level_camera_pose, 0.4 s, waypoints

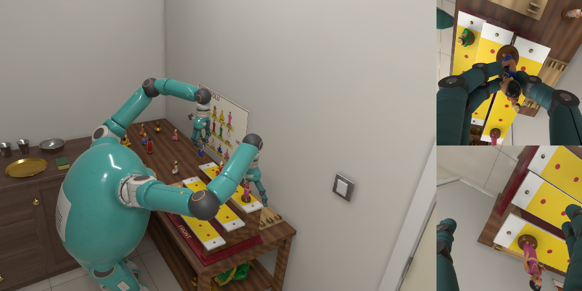R 153 768 1084, 1 100 1, -90 1 44, 126, tips 0 -75 145, 12 75 146, -12 74 146. L -39 719 1423, 0 100 0, 68 -1 74, 10, tips 0 14 145, 12 -14 146, -12 -13 147. Base. Camera 1907, 2 45 89, 100 -5 0
R538692521501600501410501544126t500500500i500500500m500500500 L490680606500600500568499574010t500500500i500500500m500500500 B500500500

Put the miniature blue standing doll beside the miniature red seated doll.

Rt500499500 L494677599501600500568499574000t500489496i500508497m500509497
